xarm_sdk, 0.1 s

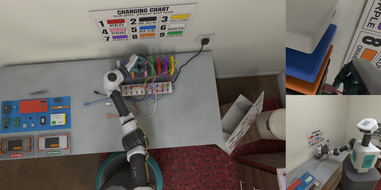R 446 -633 1005, -62 -66 -43, 71 -71 6, 0, tips 15 38 105, 19 58 107, 6 45 63, -10 43 56, -22 42 51. Base. Camera 206 -383 2091, 13 -11 -99, -69 -72 -1
arm.set_servo_cartesian([445.8, -633.3, 1004.7, 172.2, 64.1, 37.9])
arm.set_gripper_position(0)
arm.move_thumb(15.4, 37.6, 105.2)
arm.move_index(18.6, 58.3, 106.6)
arm.move_middle(6.4, 44.9, 62.8)
arm.move_ring(-9.7, 42.6, 55.7)
arm.move_little(-21.9, 41.7, 50.7)
base.move(0.0, 0.0, 0.0)

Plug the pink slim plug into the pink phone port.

arm.set_servo_cartesian([444.5, -632.9, 995.1, 173.4, 64.1, 39.5])
arm.move_thumb(22.2, 58.6, 91.2)
arm.move_index(22.8, 37.4, 93.0)
arm.move_middle(6.4, 44.7, 62.9)
arm.move_ring(-9.8, 42.8, 55.5)
arm.move_little(-21.5, 41.8, 50.7)
base.move(0.0, 0.1, 0.0)
